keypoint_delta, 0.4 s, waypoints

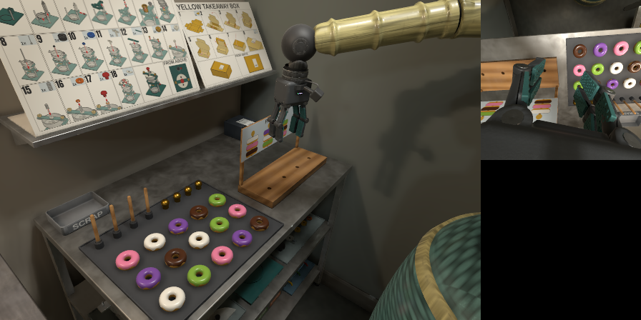R 141 342 776, -2 100 3, -86 0 -51, 61. Base. Camera 647, 2 49 87, 100 -4 0

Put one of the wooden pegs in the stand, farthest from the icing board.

R415542480451499508508497531 B499500499
